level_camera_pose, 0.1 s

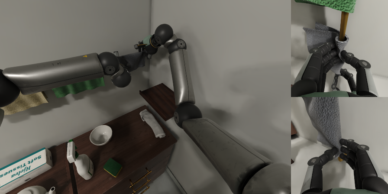R -8 273 707, -36 57 74, -31 -82 49, 6, tips 0 -14 143, 23 10 147, 0 10 147, -23 6 146. L -150 287 610, -25 15 96, -9 -99 14, 6, tips 0 12 142, 23 -14 149, 0 -12 147, -23 -2 145. Base. Head -8 42. Camera 808, 0 67 74, 100 0 0
R498568427464557574469418549006t500500500i500500500m500500500r500500500 L463572402475515596491401514006t500500500i500500500m500500500r500500500 B500500500 E500500

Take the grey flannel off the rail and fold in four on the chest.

R499568426464558573469419549000t500506498i500494498m500493497r500497499 L463571402475515596491401513000t500496498i500511495m500506497r500502499
